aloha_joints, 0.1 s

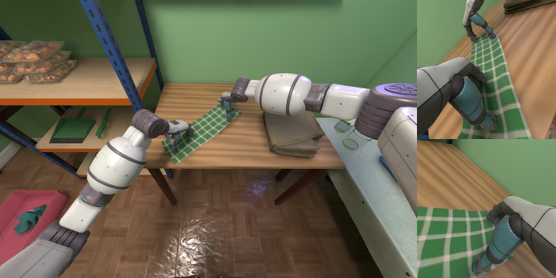R joints 106 33 -100 81 50 -47 56, 893 -104 790, 1 0 -100, 98 18 1, 109, tips 22 -7 153, 30 124 154, 6 121 154. L joints 46 30 -25 115 35 -78 4, 666 131 790, 2 0 -100, -85 53 -1, 95, tips 19 -1 153, 30 -117 155, 6 -116 154. Torso joints 437. Base. Head 0 52. Camera 210 0 1385, 62 0 -78, 0 -100 0
[0.795, 0.527, -0.436, 2.011, 0.612, -1.356, 0.074, 0.80, 0.019, -0.001, 0.153, 0.030, -0.117, 0.155, 0.006, -0.116, 0.154, 1.843, 0.576, -1.742, 1.408, 0.878, -0.814, 0.978, 0.92, 0.022, -0.007, 0.153, 0.030, 0.124, 0.154, 0.006, 0.121, 0.154, 0.437, 0.000, 0.000, 0.000, 0.001, 0.899]

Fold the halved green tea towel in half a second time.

[0.763, 0.496, -0.436, 2.043, 0.514, -1.377, 0.173, 0.75, 0.022, -0.007, 0.154, 0.030, -0.111, 0.155, 0.006, -0.114, 0.154, 1.843, 0.535, -1.747, 1.331, 0.976, -0.747, 0.820, 0.93, 0.022, -0.008, 0.152, 0.029, 0.120, 0.155, 0.007, 0.127, 0.155, 0.437, 0.000, 0.000, 0.000, 0.000, 0.899]
